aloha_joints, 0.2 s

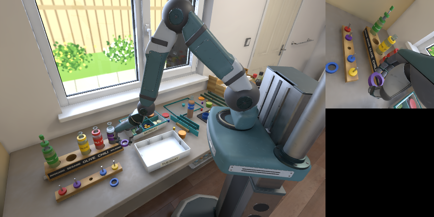R joints 5 39 129 -24 0, 527 -24 946, 0 0 -100, 100 -8 0, 33, tips 15 23 124, 21 70 125, 4 71 125. Torso joints 768. Base. Camera 281 555 1518, 9 -84 -53, -99 -11 2
[0.084, 0.677, 2.249, -0.427, 0.001, 0.34, 0.015, 0.023, 0.124, 0.021, 0.070, 0.125, 0.004, 0.071, 0.125, 0.768, 0.000, 0.000, 0.000]

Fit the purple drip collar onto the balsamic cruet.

[0.142, 0.612, 2.156, -0.270, -0.005, 0.19, 0.016, 0.033, 0.123, 0.020, 0.063, 0.124, 0.004, 0.068, 0.124, 0.768, 0.000, 0.000, 0.000]
